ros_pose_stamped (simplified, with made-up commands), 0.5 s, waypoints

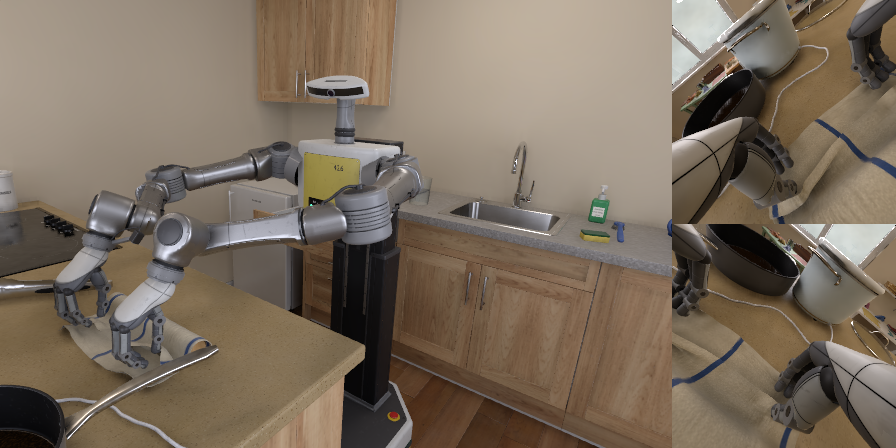R 786 -131 944, -15 -1 -99, 99 8 -15, 17, tips 16 34 134, 25 67 135, 6 67 135, -12 67 132. L 781 80 944, -14 2 -99, -98 10 14, 16, tips 16 -34 134, 25 -67 136, 6 -67 136, -11 -67 131. Base. Camera 1099 744 1400, -77 -57 -28, -60 80 4
right_pose: {position: {x: 0.7864, y: -0.1315, z: 0.9436}, orientation: {x: -0.677, y: -0.732, z: 0.055, w: 0.051}}
right_gripper: {position: 0.0166}
right_thumb: {thumb_x: 0.0159, thumb_y: 0.0343, thumb_z: 0.1340}
right_index: {index_x: 0.0251, index_y: 0.0669, index_z: 0.1353}
right_middle: {middle_x: 0.0063, middle_y: 0.0673, middle_z: 0.1353}
right_ring: {ring_x: -0.0118, ring_y: 0.0672, ring_z: 0.1317}
left_pose: {position: {x: 0.7814, y: 0.0796, z: 0.9440}, orientation: {x: 0.670, y: -0.739, z: -0.055, w: 0.047}}
left_gripper: {position: 0.0165}
left_thumb: {thumb_x: 0.0159, thumb_y: -0.0343, thumb_z: 0.1343}
left_index: {index_x: 0.0251, index_y: -0.0669, index_z: 0.1357}
left_middle: {middle_x: 0.0064, middle_y: -0.0670, middle_z: 0.1356}
left_ring: {ring_x: -0.0114, ring_y: -0.0671, ring_z: 0.1314}
base: {forward: 0.0000, left: 0.0000, turn_left: 0.000}

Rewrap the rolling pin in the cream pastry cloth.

right_pose: {position: {x: 0.7880, y: -0.1305, z: 0.9727}, orientation: {x: -0.673, y: -0.739, z: -0.005, w: 0.020}}
right_gripper: {position: 0.0169}
right_thumb: {thumb_x: 0.0156, thumb_y: 0.0333, thumb_z: 0.1344}
right_index: {index_x: 0.0251, index_y: 0.0670, index_z: 0.1353}
right_middle: {middle_x: 0.0063, middle_y: 0.0678, middle_z: 0.1354}
right_ring: {ring_x: -0.0118, ring_y: 0.0672, ring_z: 0.1316}
left_pose: {position: {x: 0.7840, y: 0.0789, z: 0.9730}, orientation: {x: 0.666, y: -0.745, z: 0.003, w: 0.015}}
left_gripper: {position: 0.0167}
left_thumb: {thumb_x: 0.0159, thumb_y: -0.0342, thumb_z: 0.1345}
left_index: {index_x: 0.0251, index_y: -0.0672, index_z: 0.1352}
left_middle: {middle_x: 0.0064, middle_y: -0.0674, middle_z: 0.1357}
left_ring: {ring_x: -0.0114, ring_y: -0.0680, ring_z: 0.1319}
base: {forward: -0.0002, left: 0.0000, turn_left: -0.001}
